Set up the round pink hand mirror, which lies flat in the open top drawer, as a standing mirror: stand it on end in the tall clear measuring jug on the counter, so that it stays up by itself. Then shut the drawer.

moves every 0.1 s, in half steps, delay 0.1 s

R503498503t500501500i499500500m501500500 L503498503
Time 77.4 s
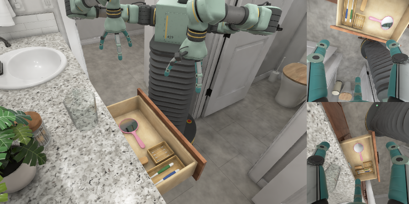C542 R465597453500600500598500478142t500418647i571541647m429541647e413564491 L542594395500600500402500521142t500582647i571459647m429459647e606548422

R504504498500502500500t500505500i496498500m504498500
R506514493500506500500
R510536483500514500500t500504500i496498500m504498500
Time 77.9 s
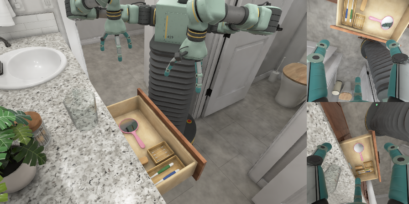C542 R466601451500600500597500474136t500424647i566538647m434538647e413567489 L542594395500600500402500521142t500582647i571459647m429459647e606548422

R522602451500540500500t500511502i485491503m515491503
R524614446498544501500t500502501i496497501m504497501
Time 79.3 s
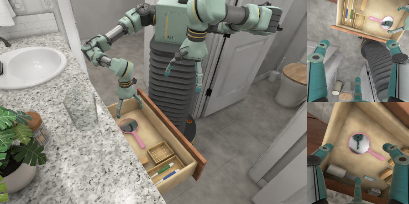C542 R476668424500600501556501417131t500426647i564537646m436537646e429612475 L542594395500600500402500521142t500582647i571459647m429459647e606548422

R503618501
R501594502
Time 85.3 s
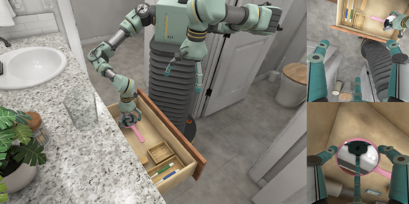C542 R476683424500600500554500416108t500437647i554529647m446529647e432621478 L542594395500600500402500521142t500582647i571459647m429459647e606548422

R499352498504496505500
R498352496507492510500
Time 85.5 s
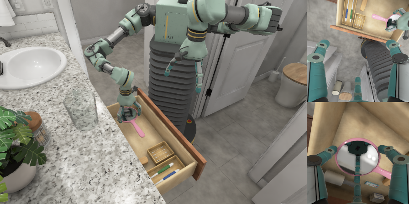C542 R476671424499600500555501417108t500437647i555529647m446529647e430614476 L542594395500600500402500521142t500582647i571459647m429459647e606548422

R494352492509490516500 L503500503
R492352491512486521500 L503508507
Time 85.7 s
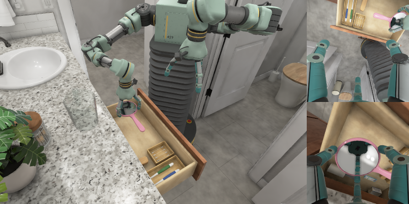C542 R476662423497600502557503418108t500437647i555529647m446529647e429610474 L542594395500600500402500521142t500582647i571459647m429459647e606548422

R490352487513484525500 L505522515499502503500
R489354485515480528500e530344443 L507546525497506503500
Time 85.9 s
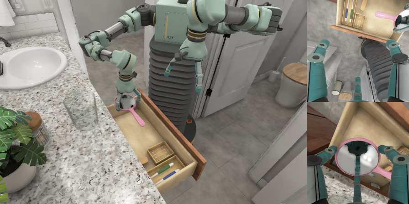C542 R475651422491599504559509420108t500437647i555529647m446529647e430601469 L542595396500600500402500521142t500582647i571459647m429459647e607548422

R489354485516480530500e541332449 L510570537497510503500
R487354486516480530500e548324461 L511596550495512504500
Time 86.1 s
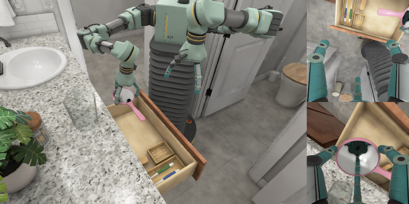C542 R473636421480598509564520425108t500437647i555529647m446529647e433582463 L543601398499600499403499524142t500582647i571459647m429459647e610553420

R487352486516480530500 L512612558496514506500
R486352484516480530500e568338481 L512622562494514507500
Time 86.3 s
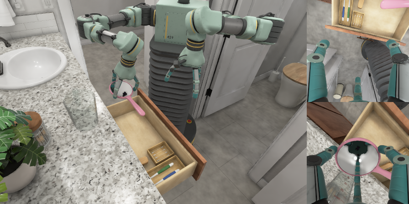C542 R472627420473596511565526429108t500437647i555529647m446529647e435575461 L543607401498600498404499526142t500582647i571459647m429459647e611555420

R486352484516480532500e577344490 L512624562494516507500
R484354483515478533500e584352498 L512624562494516507500
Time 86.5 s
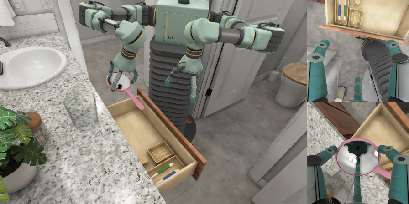C542 R470612418462592514567537436108t500437647i554529647m446529647e442554459 L544620407496600496405497532142t500582647i571459647m429459647e616567418

R481356482515478533500 L512624562496516506500
R477362477517476534500i473488499m526489498 L512626562496514506500
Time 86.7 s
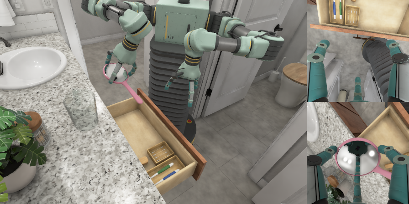C542 R469604417455588515567544440108t500437647i555529647m446529647e446548459 L545628411494600495406496535142t500582647i571459647m429459647e618570418

R471366473518476536500 L510626563496514506500
R466378467519476538500 L507628556496514506500
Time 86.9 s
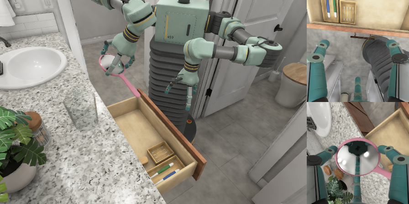C542 R466590414444581516566556449108t500437647i555530647m446529647e457533461 L546641417492599494408495540142t500582647i571459647m429459647e621581418

R460390463518474540500 L503630547496512506500
R453408457518474540500 L497634532496510506500e500602515
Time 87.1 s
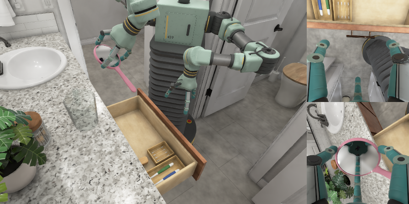C542 R463582412437576516564563455108t500437647i555530647m446529647e461529462 L547649420491599493410494542142t500582647i571459647m429459647e622585419

R447422454520474539500 L491634519
R441440450520474539500 L485626506
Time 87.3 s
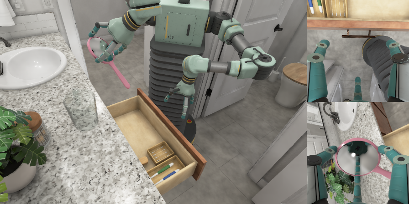C542 R459575408428567515559572463108t500437647i555530647m447529647e469524462 L546660422489599493411493545142t500582647i571459647m429459647e622593420

R436456445520474539500 L481610497
R430472439519472538500e519534468 L484582494
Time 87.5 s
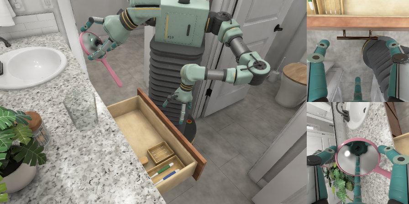C542 R454570404420558513553580471108t500437647i555530647m447529647e474523461 L545671423488599493411493546142t500582647i571459647m429459647e621601421

R426486436519472538500 L488556497
R423494435519472538500 L493530499
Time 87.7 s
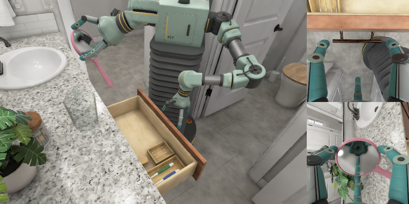C542 R447567397412546509544588482108t500437647i555530647m447529647e476527458 L543679422488599493411493546142t500582647i571459647m429459647e619607422

R423498435517474538500
R429498442516476537500
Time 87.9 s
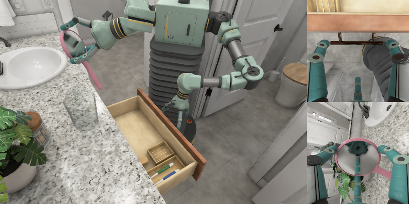C542 R442567392408539506538592488108t500437647i555530647m447529647e476528457 L543681422488599493411493546142t500582647i571459647m429459647e619608423

R438498449515478533500
R453498462511482526500
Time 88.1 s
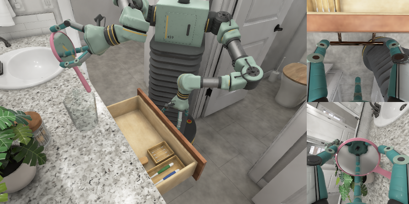C542 R436567387404529501529596495108t500437647i555530647m447529647e475532454 L543681422488599492411493546142t500582647i571459647m429459647e619609423

R466498473507488516500
R481498487504494509500
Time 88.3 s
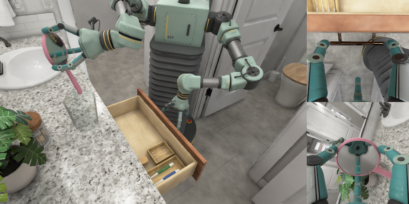C542 R432567383402522497522598500108t500437647i555530647m447529647e475535453 L543681422488599492411493546142t500582647i571459647m429459647e619609423

hold
R499496503501498502500
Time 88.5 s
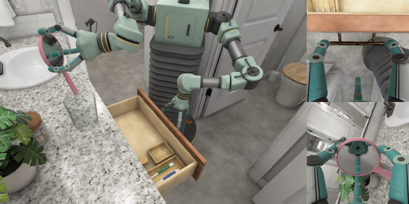C542 R430567382402520496520598501108t500437647i555530647m447529647e474536452 L543681422488599492411493546142t500582647i571459647m429459647e619609423

R502496504
hold
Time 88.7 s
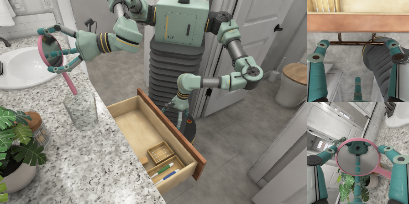C542 R430567382402519496519598502108t500437647i555530647m447529647e474537452 L543681422488599492411493546142t500582647i571459647m429459647e619609423

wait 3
R498498505 L500496504
R499498507 L500494504
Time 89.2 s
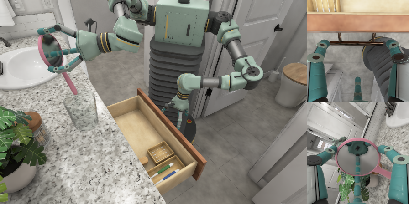C542 R430567382402519495519598502108t500437647i555530647m447529647e474537452 L543681422488599492411493546142t500582647i571459647m429459647e619609423

hold
hold
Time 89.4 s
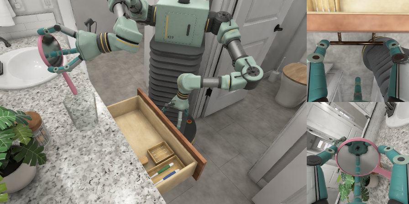C542 R430567382402519495519598502108t500437647i555530647m447529647e474536452 L543681422488599492411493546142t500582647i571459647m429459647e619609423

hold
L501498502
hold
R502502504
R502510504
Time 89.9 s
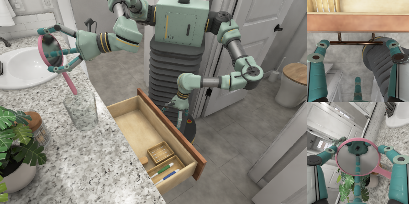C542 R430567382402519495519598502108t500437647i555530647m447529647e473536453 L543680422488599492411493546142t500582647i571459647m429459647e619608423

R503528503498500501500
R503548501
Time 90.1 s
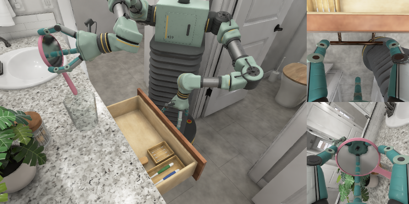C542 R430567382402519495519598502108t500437647i555530647m447529647e473537452 L543680422488599492411493546142t500582647i571459647m429459647e619608423

R504572500499500503500
R506594499500500504500
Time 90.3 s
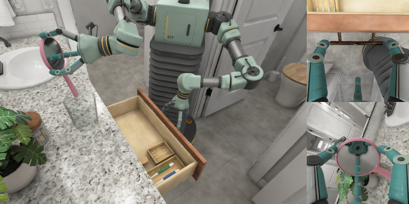C542 R430571382402519495519598501108t500437647i555530647m447529647e473538452 L543680422488599492411493546142t500582647i571459647m429459647e619608423

R507610501500500504500
R508618503500500504500
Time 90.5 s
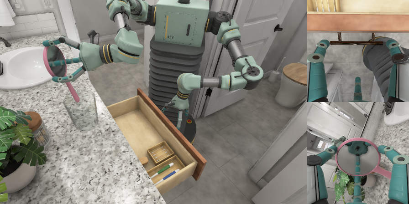C542 R430578382402518495518598501108t500437647i555530647m447529647e473542450 L543680422488599492411493546142t500582647i571459647m429459647e619608423

R506612504500500504500
R506598504500500504500
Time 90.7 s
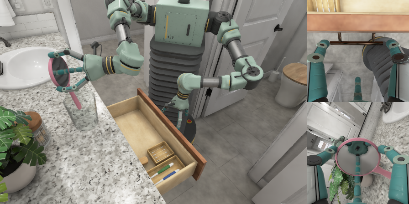C542 R431588382402517495517599501108t500437647i555530647m447529647e473548447 L543681422488599492411493546142t500582647i571459647m429459647e619608423

R504578505
R504554505499500503500
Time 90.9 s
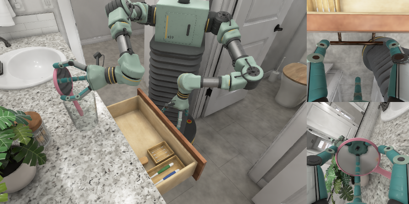C542 R431598382401515495515599501108t500437647i555530647m447529647e474556444 L543681422488599492411493546142t500582647i571459647m429459647e619608423

R502532504
R502514504
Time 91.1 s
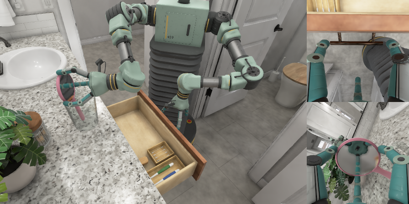C542 R432602382401515495515599501108t500437647i555530647m447529647e474558444 L543681422488599492411493546142t500582647i571459647m429459647e619608423

hold
hold
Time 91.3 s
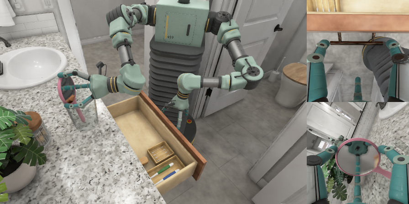C542 R432604382401514495514599501108t500437647i555530647m447529647e474560444 L543680422488599492411493546142t500582647i571459647m429459647e619608423

hold
R500498504
R500502504
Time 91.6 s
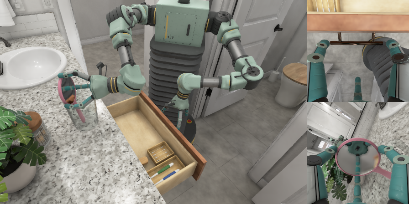C542 R432605382401514495514599500108t500437647i555530647m447529647e474560444 L543680422488599492411493546142t500582647i571459647m429459647e619608423

R498506505
R498510505501500502500
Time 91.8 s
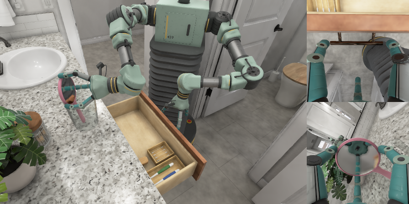C542 R432605382401514495514599501108t500437647i555530647m447529647e474560444 L543680422488599492411493546142t500582647i571459647m429459647e619608423

R500510504
R500510504
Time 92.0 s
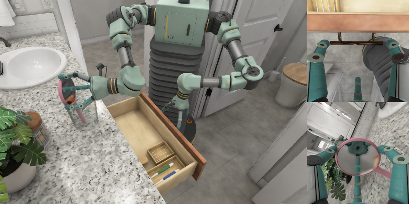C542 R432606382401514495514599501108t500437647i555530647m447529647e474561443 L543680422488599492411493546142t500582647i571459647m429459647e619608423

R500496504
hold
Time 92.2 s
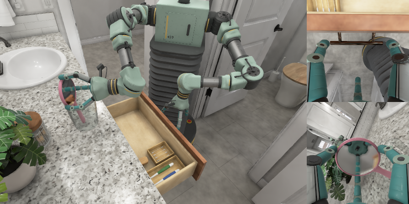C542 R432607382401513495513599501108t500437647i555528647m447529647e474561443 L543680422488599492411493546142t500582647i571459647m429459647e619608423

hold
hold
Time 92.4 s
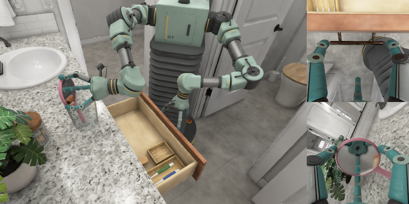C542 R432606382401514495514599501108t500437647i555529647m447529647e474561443 L543681422488599492411493546142t500582647i571459647m429459647e619608423

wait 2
Rt500514501i474489498m524488498
Rt500507501i487495501m512494501
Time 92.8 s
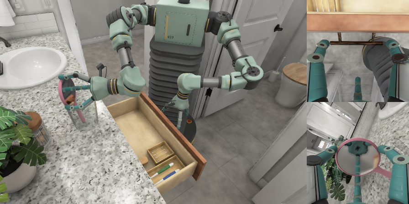C542 R431606382401514496514599501108t500437647i555530647m447529647e474561443 L543680422488599492411493546142t500582647i571459647m429459647e619608423

R501494502t500499500i501500500m500501500
R501492502t500498500i502501500m499501500
R501490502t500497500i502501500m498501500
